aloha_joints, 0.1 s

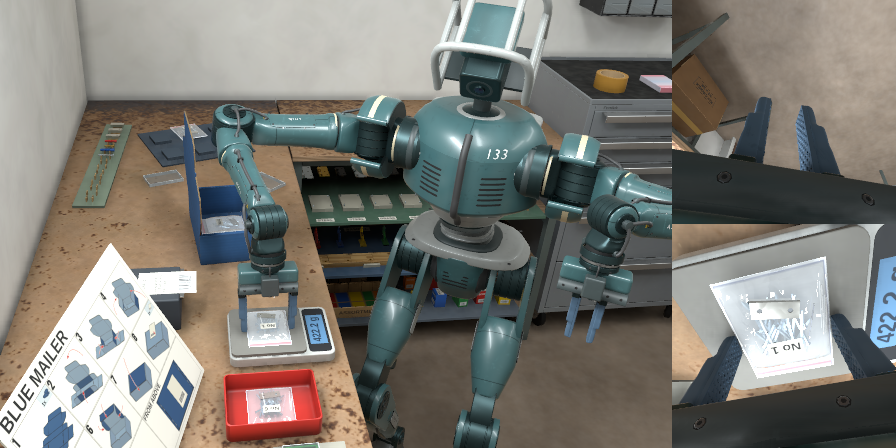R joints 100 58 -111 105 90 -68 13, 476 -266 45, 14 9 -99, -55 84 0, 81. L joints 103 71 -88 123 92 -93 52, 403 290 172, 20 0 -98, 1 100 0, 24. Torso joints 316. Base. Camera 1476 232 913, -81 -30 -50, -38 92 6
[1.805, 1.232, -1.535, 2.143, 1.614, -1.616, 0.903, 0.22, 1.749, 1.011, -1.931, 1.835, 1.565, -1.181, 0.234, 0.74, 0.316, 0.000, 0.000, 0.000]

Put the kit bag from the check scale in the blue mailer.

[1.805, 1.231, -1.535, 2.142, 1.614, -1.616, 0.903, 0.22, 1.748, 1.008, -1.933, 1.836, 1.559, -1.181, 0.239, 0.70, 0.316, 0.000, 0.000, 0.000]
